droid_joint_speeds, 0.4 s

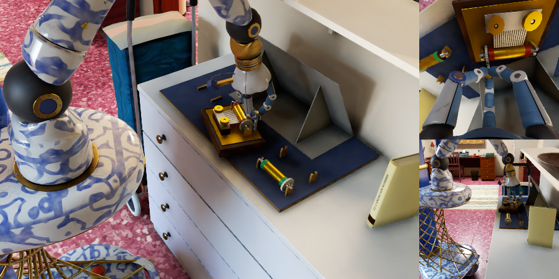R joints -18 33 0 112 -4 22 -36, 520 143 102, 21 4 -98, 53 84 15, 6, tips 0 -11 146, 9 2 144, -11 7 146. Torso joints 443. Base. Camera 175 -707 801, 20 73 -66, 97 -24 3

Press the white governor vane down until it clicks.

[0.01, -0.02, 0.01, 0.00, 0.01, 0.01, 0.00, 0.96, 0.000, 0.000, 0.000, -0.002, 0.006, 0.002, -0.001, -0.003, -0.001, 0.000, 0.000, 0.000, 0.000]
